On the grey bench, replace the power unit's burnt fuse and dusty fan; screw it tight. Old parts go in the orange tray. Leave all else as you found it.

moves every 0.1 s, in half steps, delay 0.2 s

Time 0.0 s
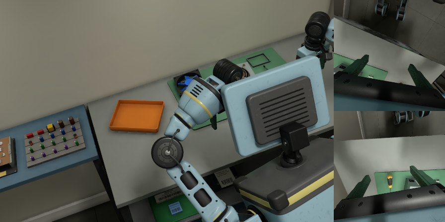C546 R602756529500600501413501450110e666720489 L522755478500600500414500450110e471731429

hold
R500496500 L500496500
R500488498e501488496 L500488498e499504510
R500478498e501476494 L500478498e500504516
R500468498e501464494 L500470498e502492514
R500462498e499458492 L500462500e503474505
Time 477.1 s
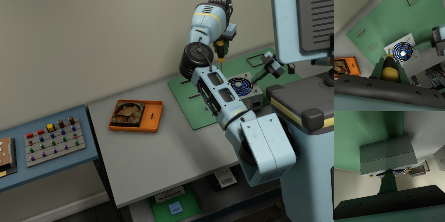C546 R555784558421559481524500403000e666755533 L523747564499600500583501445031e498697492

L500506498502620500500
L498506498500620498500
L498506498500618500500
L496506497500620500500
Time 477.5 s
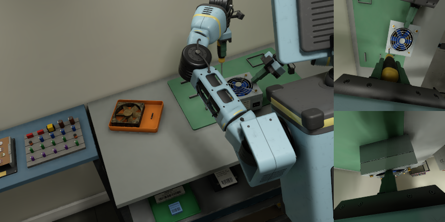C546 R555784558421559481524500403000e666755533 L523747563499600500510500401031e497699491

L496506499500618500500e493504495
L494506499500618500500
L494506499500610500500
L496506501500572500500
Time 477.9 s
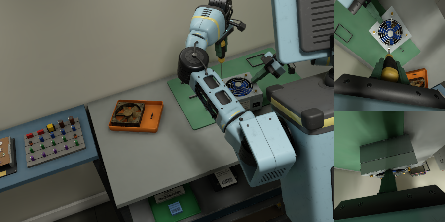C546 R555784558421559481524500403000e666755533 L523747562500600500429500429031e495701491

hold
hold
hold
L500500502
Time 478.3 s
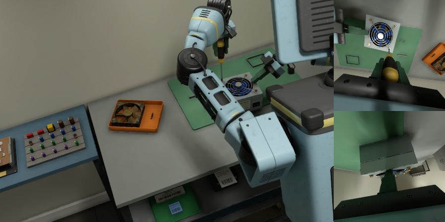C546 R555784558421559481524500403000e666755533 L522747562500600500403500475031e494702491

L500496502500492500500
L502496502500452500500
L504496503500408500500
L503500505498388500500
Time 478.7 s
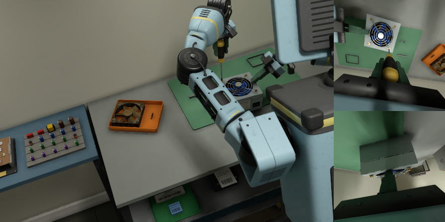C546 R555784558421559481524500403000e666755533 L522747562500600500405500468031e494702491

L503500507498384500500
L503500507500382500500e508488501
L501500506500382500500
L499500506500384498500
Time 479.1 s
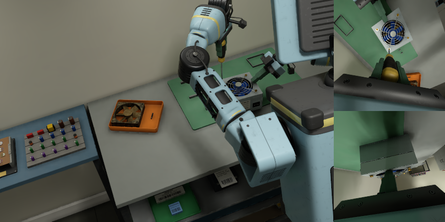C546 R555784558421559481524500403000e666755533 L523747563500600500461500408031e496701492

L499502506500384498500
L497500506500384500500e506488501
L497500506498382500500
L497500506500382500500
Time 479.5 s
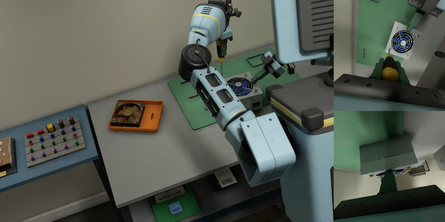C546 R555784558421559481524500403000e666754533 L523747564500600500546500411031e497699491

L495502503500384500500
L496500501500382500500e504484499
L496500501498382500500
L495500503500384500500
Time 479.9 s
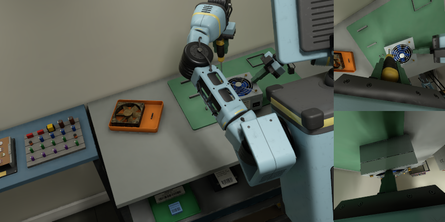C546 R555784558421559481524500403000e666754533 L522747564500600500598500479031e498697491

L494504501498384500500
L494500499500382500500
L496500497500380500500
L496500497500382500500e503482494
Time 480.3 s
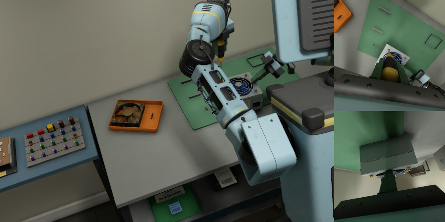C546 R555784558421559481524500403000e666754532 L521747564500600500578500562031e499694491

L498500498498382500500
L498500498498384500500
L500500498500390500500
L500506498500430500500
